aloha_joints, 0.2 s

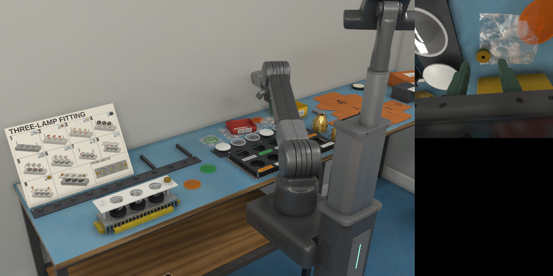R joints 30 77 27 -11 71 63, 677 -476 54, 0 -20 -98, 100 0 0, 42. Torso joints 469. Base. Camera -808 946 975, 74 -50 -46, -56 -83 -1
[0.525, 1.339, 0.473, -0.185, 1.231, 1.103, 0.38, 0.469, 0.000, 0.000, 0.000]

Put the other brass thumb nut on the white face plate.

[0.526, 1.340, 0.473, -0.186, 1.228, 1.103, 0.38, 0.469, 0.000, 0.000, 0.000]
